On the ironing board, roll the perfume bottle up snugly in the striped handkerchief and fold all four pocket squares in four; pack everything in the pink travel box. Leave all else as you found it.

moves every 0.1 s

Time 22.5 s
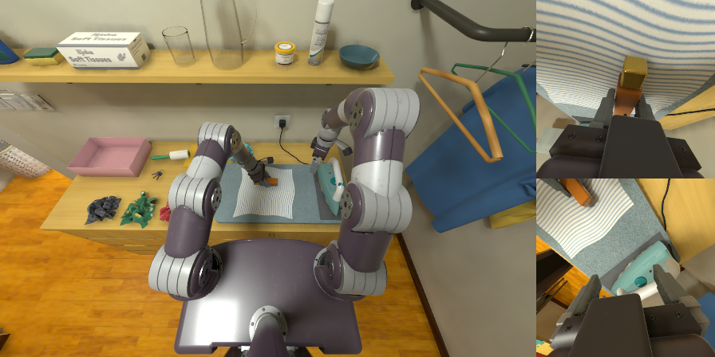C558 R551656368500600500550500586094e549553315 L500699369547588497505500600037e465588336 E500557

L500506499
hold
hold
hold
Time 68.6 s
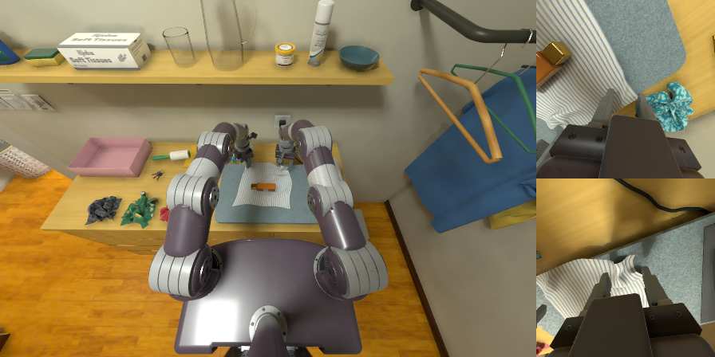C558 R519693393501600500598499482056e531594338 L469693395500600500432499574040e461597337 E500557

hold
hold
hold
R500496493500500500490 L499495493500508500506
R500493486 L498492487500515500500
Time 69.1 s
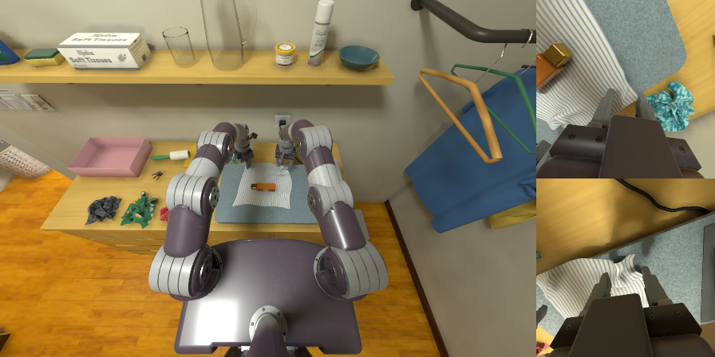C558 R519693392501600500598499482055e531592337 L469692393500600500436500576047e461595336 E500557

R500491483 L498491484500518500500
R500492482500499501500 L498492483500519500500
R500493483 L498493483500519500500
R500494483 L498494484500518500500
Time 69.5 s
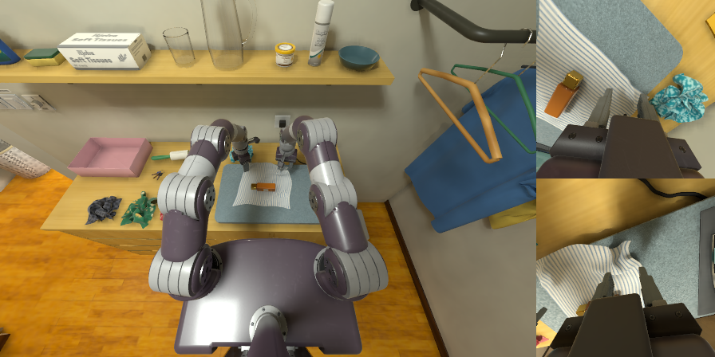C558 R519690385500600501598500483046e531584335 L468689387500600501459499591046e461588333 E500557

R499495484 L499495485500518500500
R499495484 L499496484499518500500
R500495483 L498496484499518501500
R500496483 L498496484500518501500
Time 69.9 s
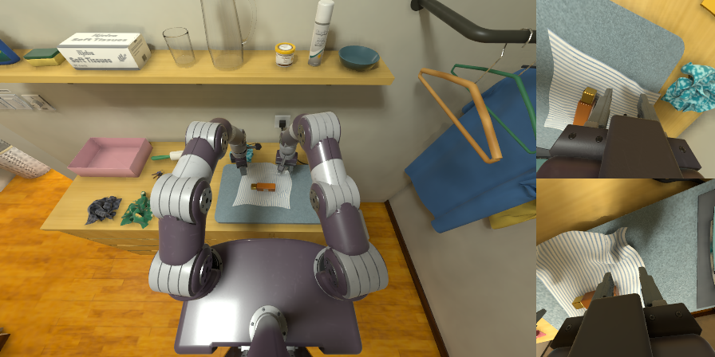C558 R519688378500600501599500483046e530578333 L468688381500600501485499599046e461582330 E500557

R500497484 L499496484500518500500
R500497484 L499497484499518500500
R500497483 L498498484499518500500
R500498483 L498498485500518500500
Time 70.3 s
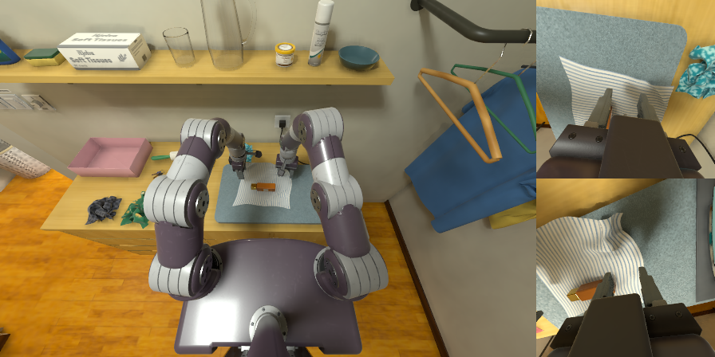C558 R519687372500600501598500483046e529574331 L467687374500600501513499599046e460578327 E500557

R499498484500499500500 L499498484500518500500
R499499484 L499498484500518500500
R500499484 L499499484499518500500
R500499483 L499499484499518500500
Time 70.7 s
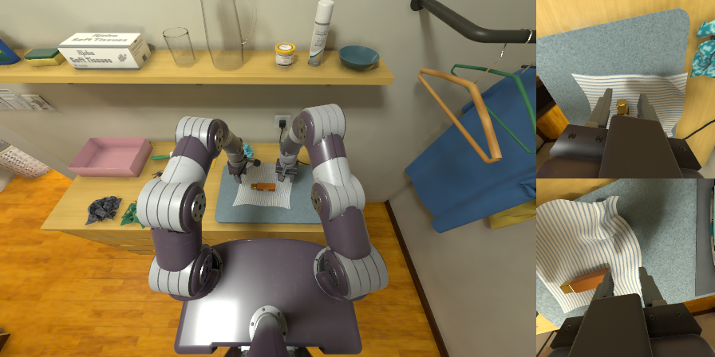C558 R519687365500600501599500484046e529570329 L466686368500600501539499592046e460574324 E500557

R499499484499500501500 L499499484500518500500
R499500484 L499500485500517500500
R499501484 L499501485500516501500
R499502483500499500500 L499502484500516501500
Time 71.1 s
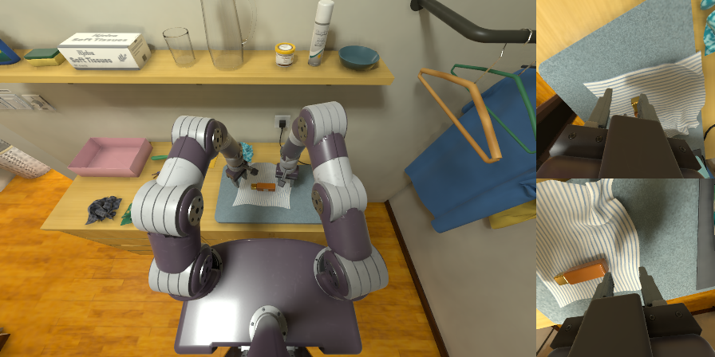C558 R519687359499600500599501484046e528568327 L466687362500600501561500579046e460572322 E500557

R499503483 L499503484500516500500
R499503484 L499504484499516500500
R498505484 L499504484499517500500
R498505484 L499504485500517500500
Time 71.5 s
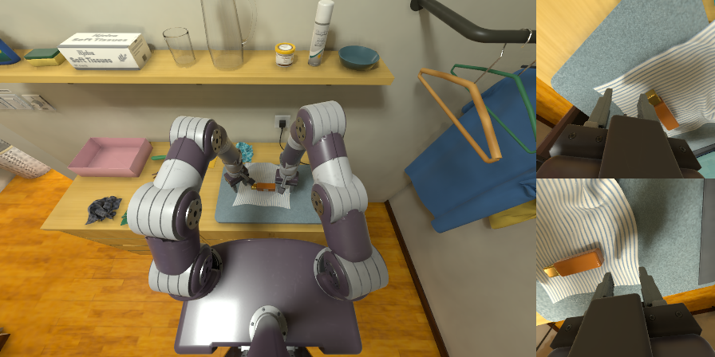C558 R518689352500600500599501484046e527567326 L465688356500600500579500561046e460571320 E500557

R498506483 L499506485500516500500
R498506483 L500507484500516500500
R498507483 L500507484500516500500
R497507484 L499507484500516500500
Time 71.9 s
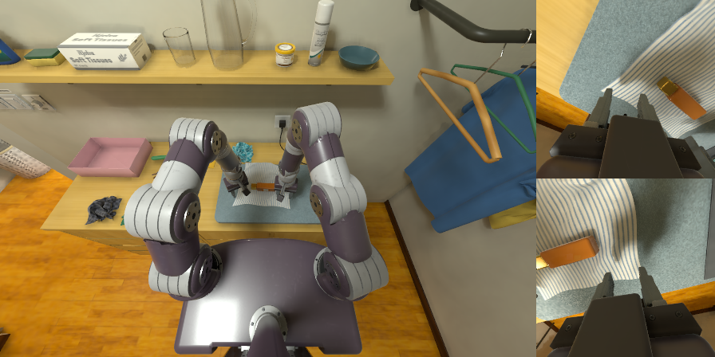C558 R517692346500600500599500484046e524568326 L465692349500600500592500540046e460571319 E500557

R498508484500499500500 L499508485500517500500
R498509484 L500509484500517500500
R497509484 L500509485500516501500
R497509485 L500508486500515501500
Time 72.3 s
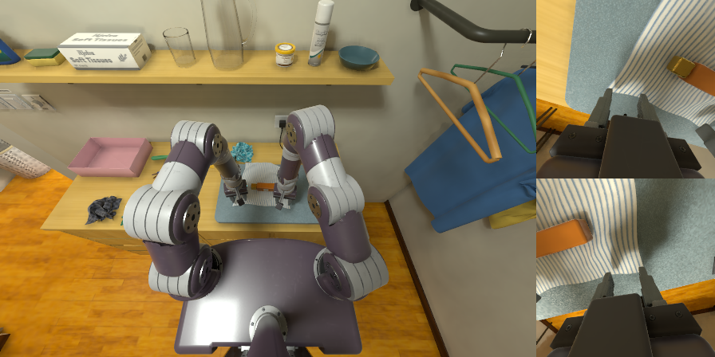C558 R516696339500600500599500485046e522570326 L465696343500600500599500516046e461573319 E500557

R499505489 L500505490500510500500
hold
hold
hold
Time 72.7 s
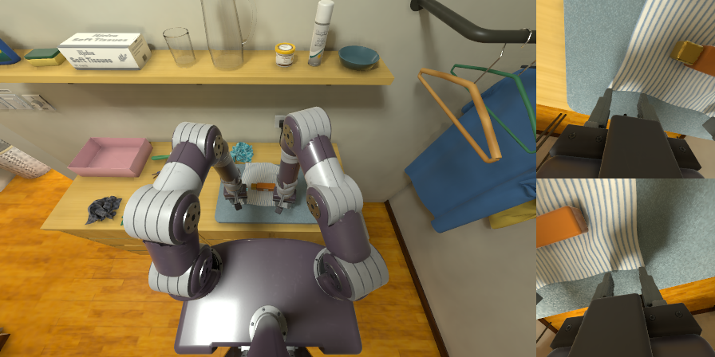C558 R516697337500600500599500485046e520571326 L464697341500600500600500508046e461573319 E500557

hold
R500503500 L500503499
R500506501 L500506499
R500508501 L501507500
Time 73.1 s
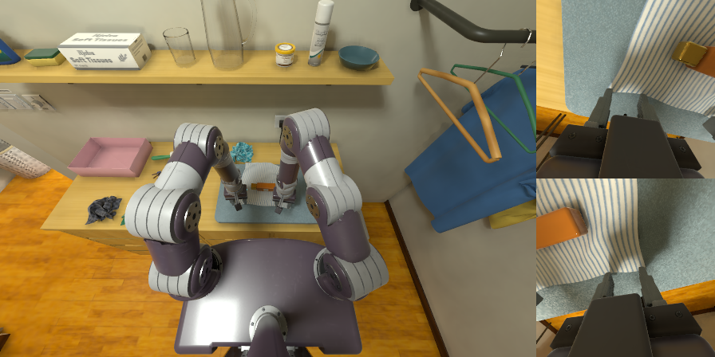C558 R516699337500600500599500485046e520572327 L464699341500600500600500508046e461575319 E500557

R500508500 L501507500
R500507500500500500500 L501507499
R500506500 L501507499
R500504500
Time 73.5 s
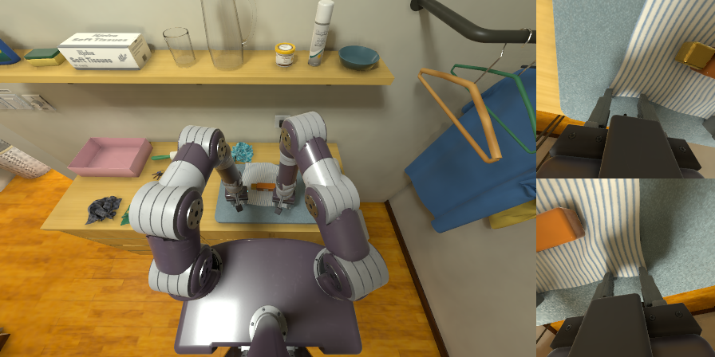C558 R515702338500600500599500485046e520576329 L465702341500600500600500508046e461578321 E500557

L500501499
hold
L500499499
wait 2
L500500499
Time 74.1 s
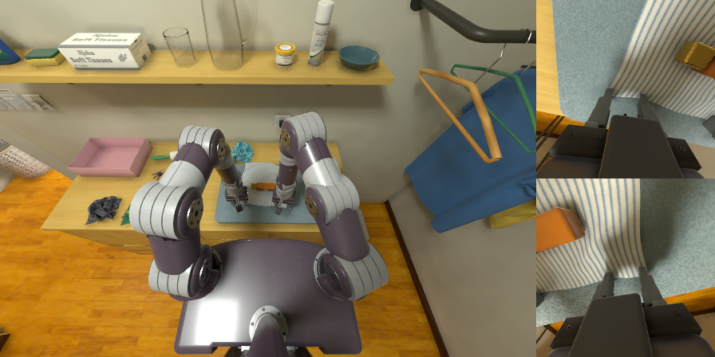C558 R515702338500600500599500485046e520576329 L465702341500600500600500508046e461578321 E500557

R500501499 L500501499
R500502499 L500502499
R500503499 L501502499
R501503499 L501502499
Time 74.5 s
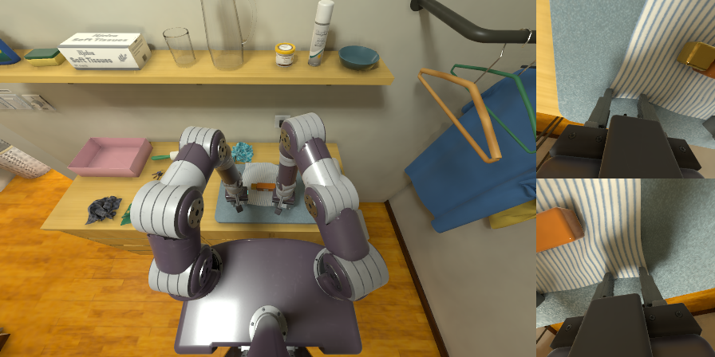C558 R515703338500600500599500485046e519577329 L465703341500600500600500508046e461579321 E500557

R501503499 L500503499
R500503499500500500494 L500503499500500500493
L501503499
R499503500500500500493 L502503499500500500494
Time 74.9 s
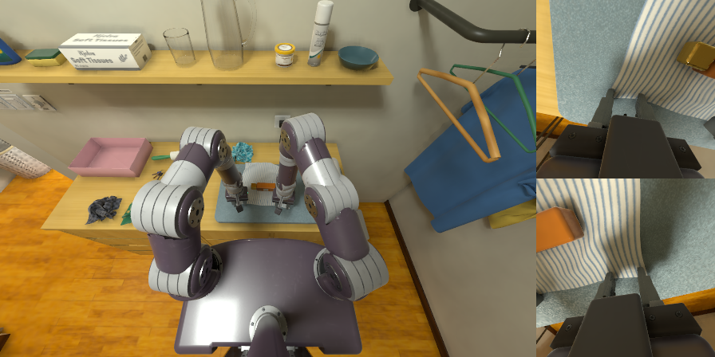C558 R515703338500600500599500485036e519577330 L465704342500600500600500508036e461579322 E500557

R498502500 L502502499
R497502500500500500493 L501502499499500500493
L502502499
R498502500500500500493 L501502499500500500494
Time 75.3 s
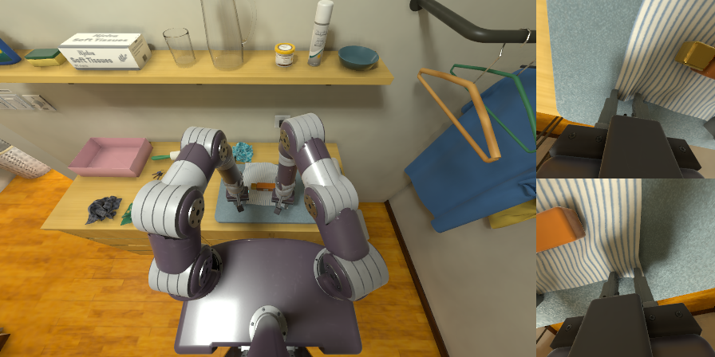C558 R515703339500600500599500485024e519577330 L466703342500600500600500508024e462579322 E500557

R498502500 L501502499
R499502499500500500493 L501502499500500500493
R498502499
R499502499500500500492 L501502499500500500492
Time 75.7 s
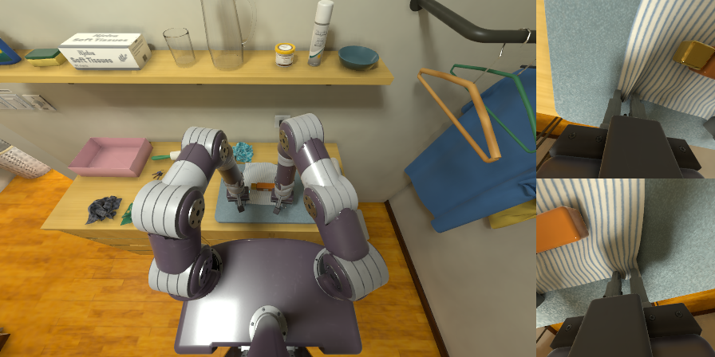C558 R514703339500600500599500486014e518577329 L466703342500600501600500508014e462579322 E500557

hold
R500502498500501500494 L500503499499499500495
L500502499
R501503498499501499495 L500502499500500500495
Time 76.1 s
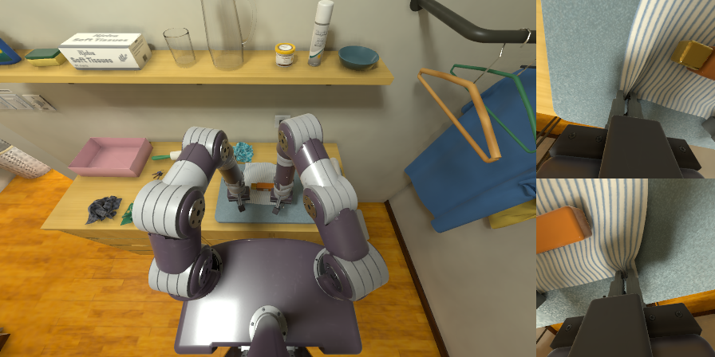C558 R513703339500600501599501486004e518577329 L467703342501600500600499508006e463579322 E500557

L500502499500500501495
hold
R503502497 L498503498
hold
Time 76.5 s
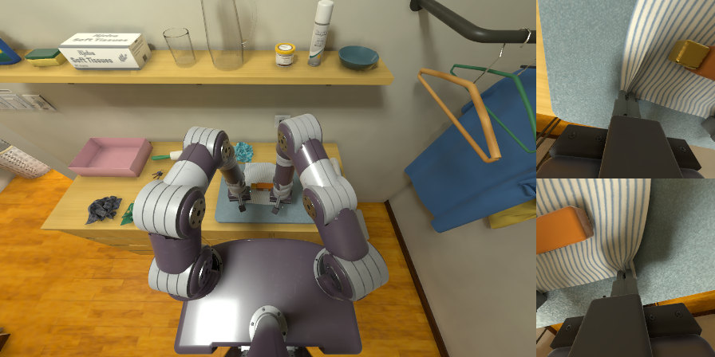C558 R512703339500600501599500486003e517577329 L468703342500600500600500508004e463579322 E500557

L498503498500499501490
hold
hold
R502500497497501499500 L499500497498500501500
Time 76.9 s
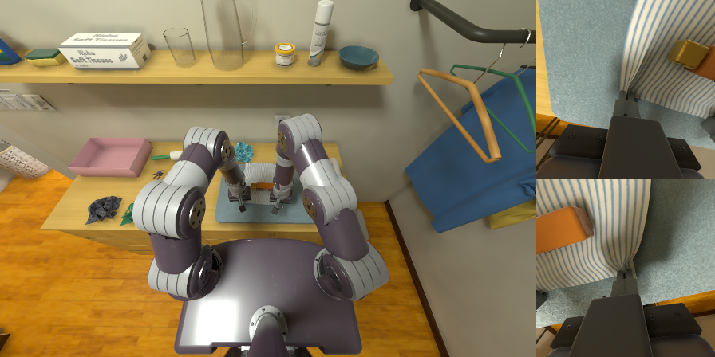C558 R512703339500600501599500486003e517577329 L468703342500600500600500508002e463579322 E500557

R500499495496501499500 L500498495497500501500
R501499494496501499500 L499498493496499501500
R502499492496501499500 L499498491496499501500
R502499490496501500500 L499499490497500500500
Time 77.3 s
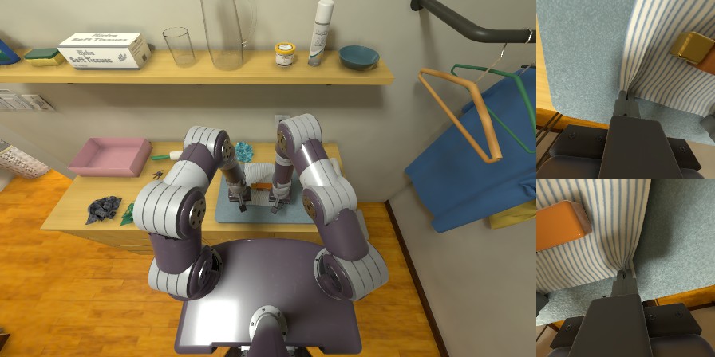C558 R512703337500600495599499485002e517577328 L468703339500600495600500508002e464579321 E500557

R501499488496500500500 L499499489497500500500
R501499487496500500500 L499499488496500501500
R502499485496501499500 L498499486496500501500
R502500483496501499500 L499500484496500501500
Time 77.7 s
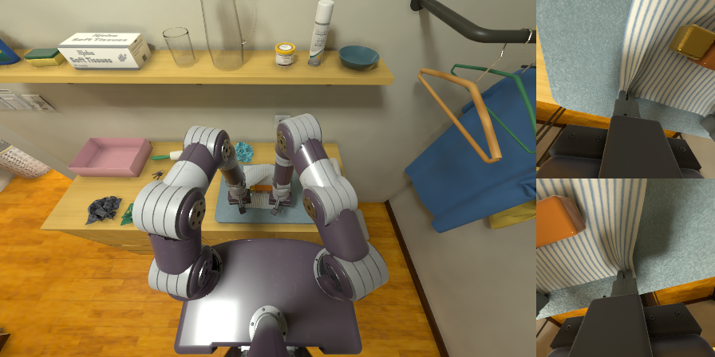C558 R512703332500599490599498485002e517577328 L468703334500600491600501508002e464578321 E500557

R502500481496500500500 L499500483496499500500
R502499480497500500500 L499499481496499500500
R501499480497500500500 L499499481497500501500
R501500485 L499500487498500501500
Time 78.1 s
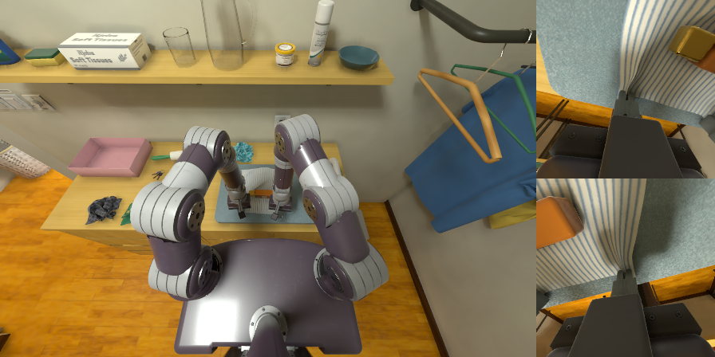C558 R512702325500599486599498486002e516576327 L468703328500599486600501508002e464578320 E500557

L499500494
R502500496499501499500
hold
R502500497
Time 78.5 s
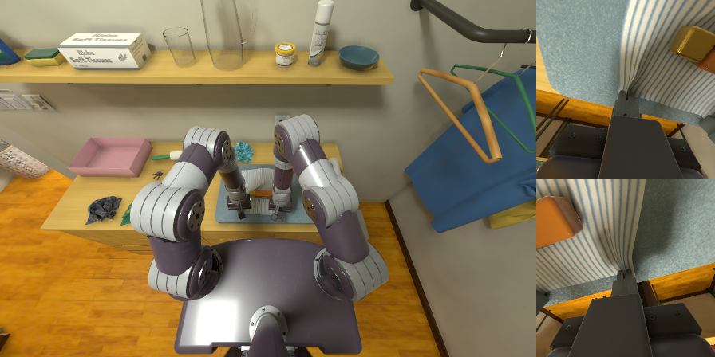C558 R512702325500599485599498485002e515576327 L468703327500599486600501508002e464578320 E500557

hold
R502499497 L499498498
R501495499 L500493499
R501489500500500500500 L501488500
R501486502 L501485502
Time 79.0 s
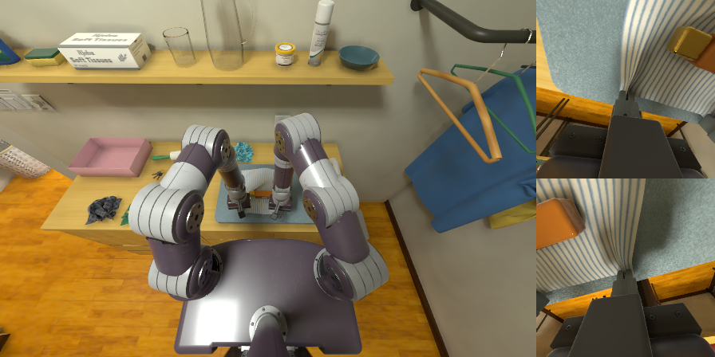C558 R512700325500599485599498485002e516574326 L468700328500599486600501508002e464576319 E500557

R501485504 L501484505
R501484507 L501483508499500500500
R501483510498500499500 L500483510498500500500
R501483513 L500483514497500500500
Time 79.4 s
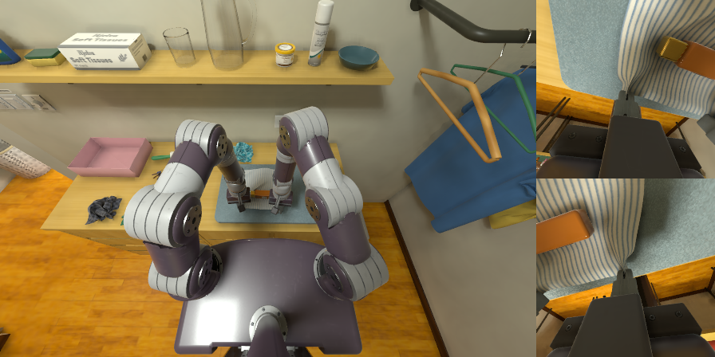C558 R512693329500599484599498485002e518569324 L469693332500599485600501508002e463571318 E500557

R501484516498500500500 L500485516
R501486519497500500500 L500486518497500501500
R502489520496500500500 L500488520497500501500
R502492522496500499500 L500491522497500500500
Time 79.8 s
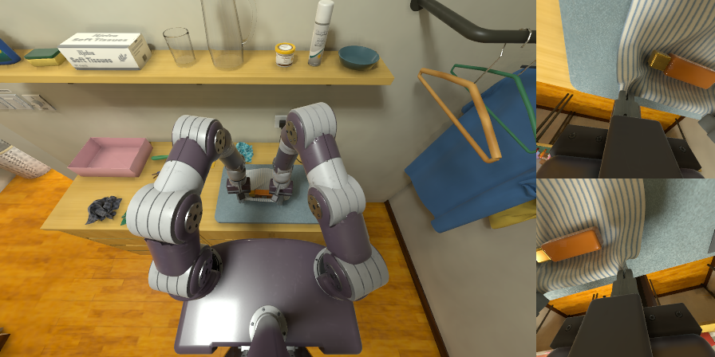C558 R512688337500598480599497485002e522567324 L469687340499598480600502508002e463569319 E500557

R501494523497500499500 L500494523497500500500
R501497523497500500500 L500497523497500500500
R501499522497500500500 L500500522497500500500
R501502520497500500500 L499502520497500500500
